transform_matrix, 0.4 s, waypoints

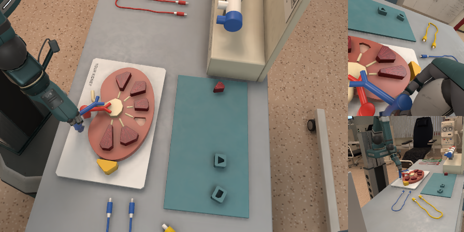R 425 -45 956, -7 17 -98, 92 -38 -13, 12, tips 15 28 124, 15 64 126, 7 44 63. Camera 779 -253 1664, -15 42 -90, 90 44 5
matrix: 0.396 0.915 -0.074 0.425 0.909 -0.380 0.170 -0.045 0.128 -0.135 -0.983 0.956; gripper: 0.012; thumb: 0.015 0.028 0.124; index: 0.015 0.064 0.126; middle: 0.007 0.044 0.063

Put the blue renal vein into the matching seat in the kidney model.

matrix: 0.386 0.921 -0.054 0.426 0.913 -0.373 0.162 -0.042 0.129 -0.112 -0.985 0.942; gripper: 0.000; thumb: 0.015 0.038 0.122; index: 0.017 0.053 0.123
